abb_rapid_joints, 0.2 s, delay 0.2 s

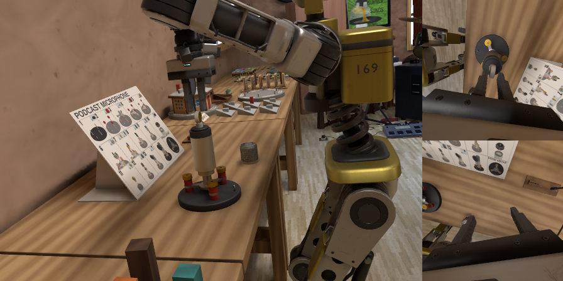R joints 100 65 -79 112 -82 96 -159, 419 -268 1085, 17 9 -98, 47 -88 0, 76. L joints 124 37 -105 121 -64 83 -13, 336 111 1070, 1 1 -100, 100 -2 1, 21. Torso joints 420. Base. Camera 29 1023 1256, 28 -92 -28, -96 -26 -13
T_ROB_R: MoveAbsJ [100.4,64.9,-79.3,112.5,-82.1,96.4,-159.0], vmax, fine, tool0;
T_ROB_R: g_MoveTo 76.1;
T_ROB_L: MoveAbsJ [124.3,36.9,-105.3,120.7,-63.9,82.7,-12.6], vmax, fine, tool0;
T_ROB_L: g_MoveTo 21.0;
Set_torso [419.7];
Set_base [0.0,0.0,0.0];

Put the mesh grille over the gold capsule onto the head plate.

T_ROB_R: MoveAbsJ [94.9,62.0,-82.5,128.2,-84.7,93.4,-139.8], vmax, fine, tool0;
T_ROB_L: MoveAbsJ [126.2,39.6,-101.3,116.3,-61.8,92.4,-30.7], vmax, fine, tool0;
